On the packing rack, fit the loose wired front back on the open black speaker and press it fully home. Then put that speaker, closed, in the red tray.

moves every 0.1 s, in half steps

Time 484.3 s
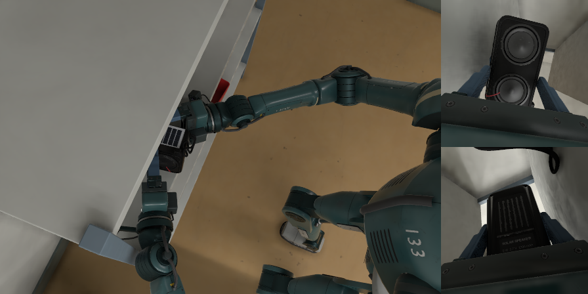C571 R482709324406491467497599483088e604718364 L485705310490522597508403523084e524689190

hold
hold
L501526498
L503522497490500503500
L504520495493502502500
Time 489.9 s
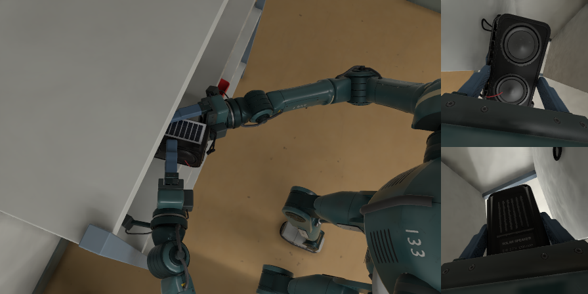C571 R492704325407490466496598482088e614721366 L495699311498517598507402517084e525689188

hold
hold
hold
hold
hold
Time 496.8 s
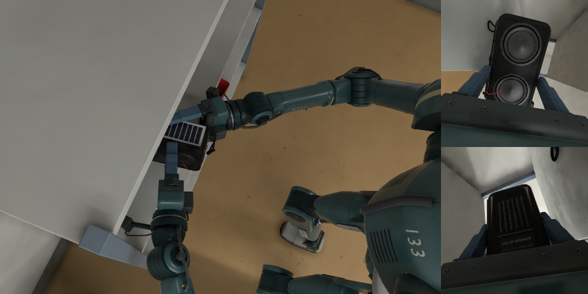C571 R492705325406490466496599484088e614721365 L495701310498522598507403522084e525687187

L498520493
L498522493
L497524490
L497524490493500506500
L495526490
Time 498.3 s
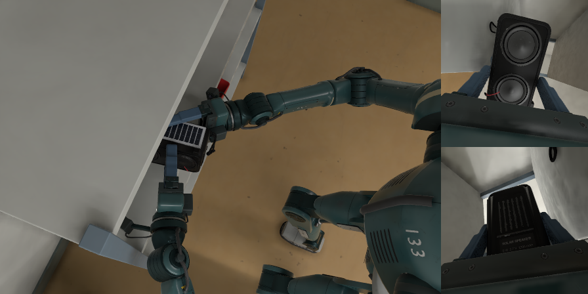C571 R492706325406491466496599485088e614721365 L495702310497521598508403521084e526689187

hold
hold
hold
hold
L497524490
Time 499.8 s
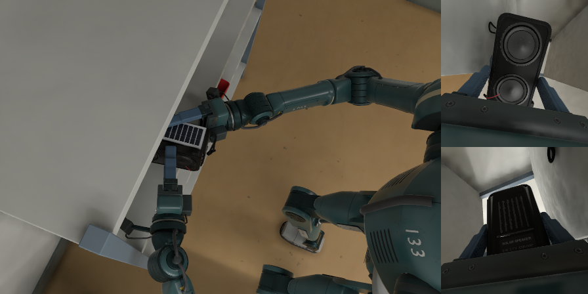C571 R493706324407491465496599486088e614721366 L494704310498516599507402516084e528694188

L503530493489502506500
hold
hold
hold
hold
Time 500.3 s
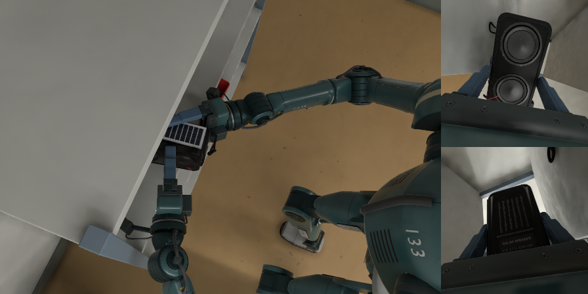C571 R493706324407491465496599485088e614721366 L494704310497516599507401516084e528694188

hold
hold
hold
L505528493
hold
hold
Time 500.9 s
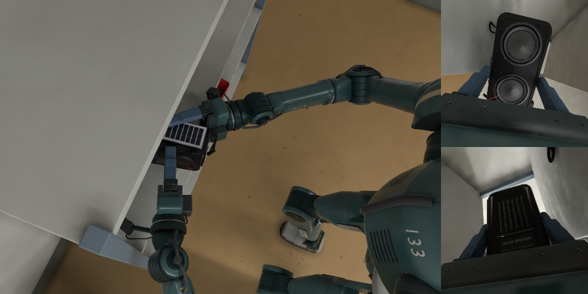C571 R493706325407491465496599485088e614721366 L494704310497516599507402516084e528694188

hold
hold
hold
hold
hold
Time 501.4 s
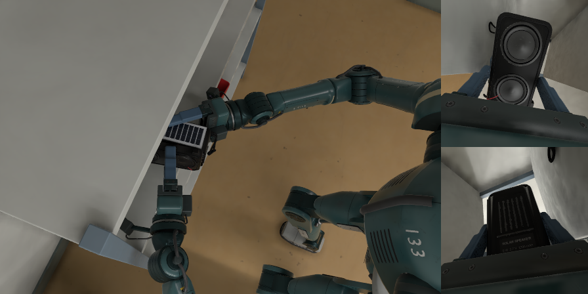C571 R493706325407491465496599485088e614721366 L494704310497516599507401516084e528694188

hold
hold
hold
hold
hold
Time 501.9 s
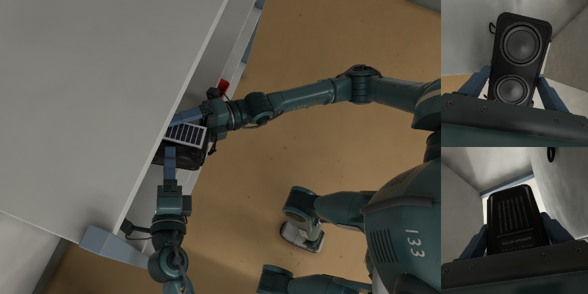C571 R493706325407491465496599485088e614720366 L494704309497516599507402516084e528694188

hold
hold
hold
R494476504490500498500
R492476503490498498500
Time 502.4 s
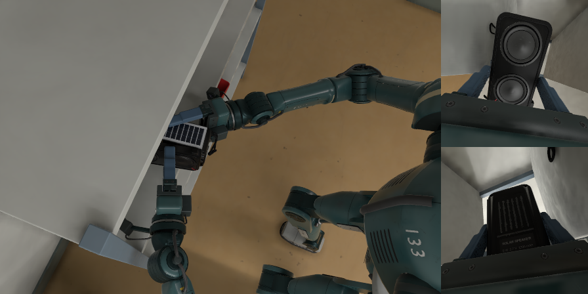C571 R493706325407491465496599485088e614720367 L494704309497516599507402516084e528694188

R491476501489496500500 L507528492
R491478501489494500500
R489476500491492501500 L509528493
R489476500492494499500 L511528494
R490476503490496498500 L512528492
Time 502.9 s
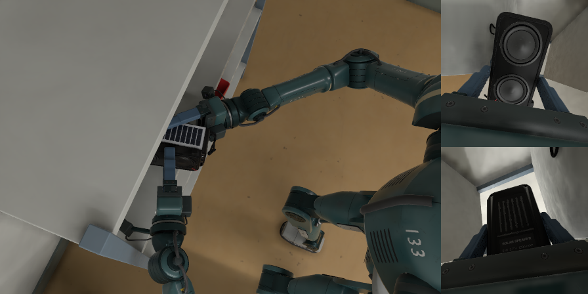C571 R492706323410490458496599486088e611713374 L494704309496516599507402516084e528694187

R492476503489496500500 L514530492491506507500
L514530492
R491474507 L516530493
hold
R491486507493504497500 L512516496495504507500
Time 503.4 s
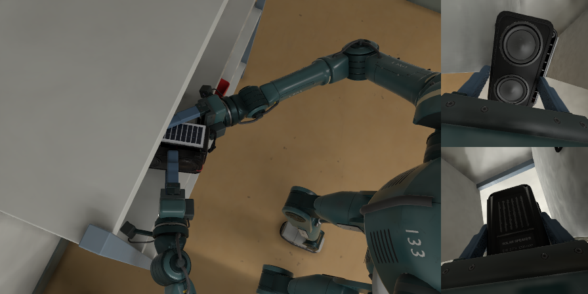C571 R492705323411489455496599484088e609708377 L495706308497518598509402518084e528694186

L511512498
R492488505
hold
hold
L509510499
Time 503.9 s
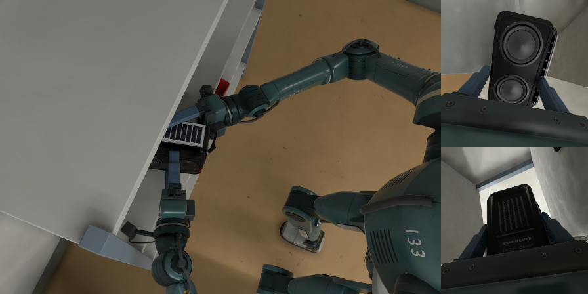C571 R492704323411490455497599483088e609708377 L495707308496518598511402518084e529694186

hold
hold
hold
L509508499
L506506500
L502504501
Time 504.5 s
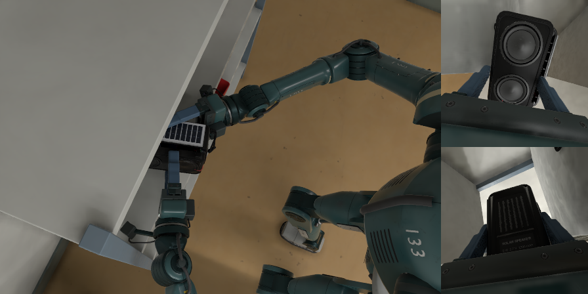C571 R492704323411490456497599483088e609709377 L495706308496518598511402518084e529694186

L500502500
L500500500
R494494504497500501500 L500500500498504499500
L502500501498506499500
R495498502497500501500 L503500499497506497500
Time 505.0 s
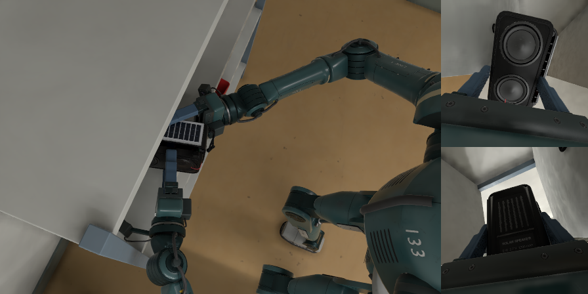C571 R491703323411489456496598483088e608708377 L494705308498519598511402519084e528694187

R497500501497498501500 L505498498497506497500
R497500503 L505498498498506499500
L505494498500504500500
L505494498501502498500
L507492498501502498500
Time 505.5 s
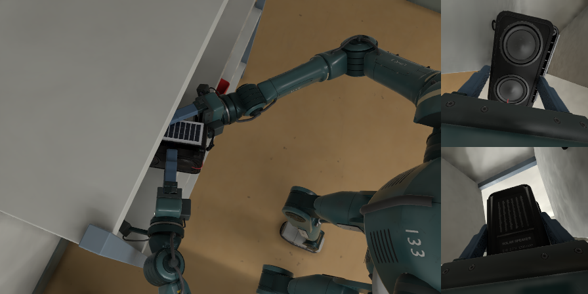C571 R491703323412487454495598482088e607706379 L495704308501519598509402519084e528693187

L509492499
L509492499500502500500
hold
L504496500
hold
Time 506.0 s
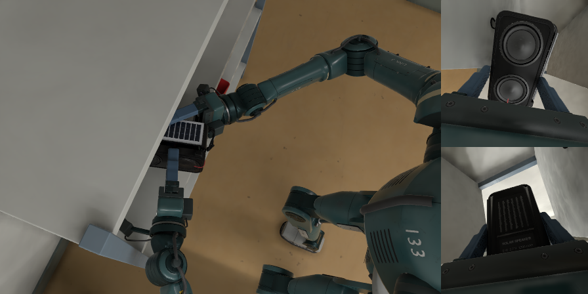C571 R491703323412487454495598481088e607706379 L496703308501519598508402519084e527692186

hold
hold
hold
hold
hold
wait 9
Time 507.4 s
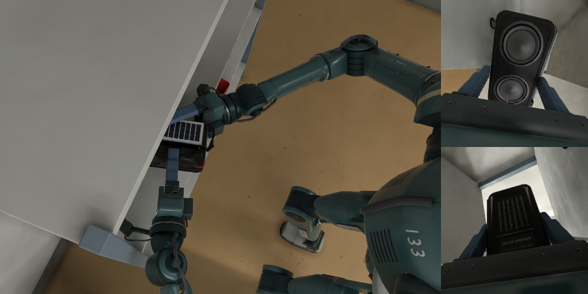C571 R491703323412487454495598481088e607706379 L496703308501519598508402519084e527692186

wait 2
L504496500
L504494501
L504494501
L504492501
L504492501
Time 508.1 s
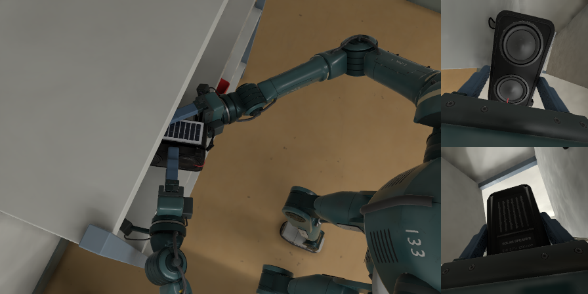C571 R491702323412487454495598481088e607706379 L496702308501519598508402519084e527691186

L503492503
L503492503
L502492501501502503500
hold
hold
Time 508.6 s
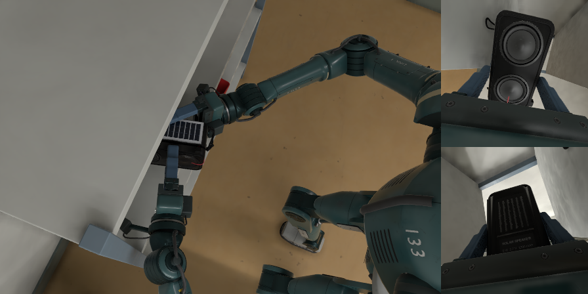C571 R491702323412487454496598481088e607706379 L495700309501519598509402519084e526691187

hold
L506498502e497496501
L505498504e497496503
R497504501 L504498506e498498506
R496504499 L503498508e499504508
R498504495 L505498508e497502507
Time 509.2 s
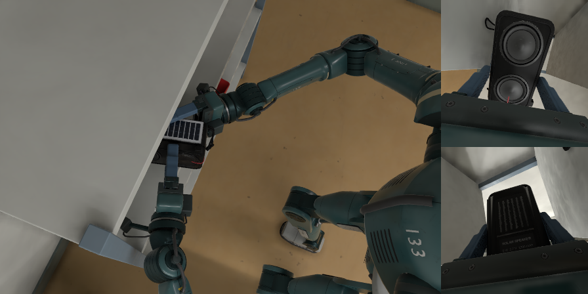C571 R491702324412488455496598482088e607706379 L495700309501519598509402519084e526690187

R497504490 L507500509e497502507
R497502486 L506498511
R497502486 L508498512
R497502486
hold
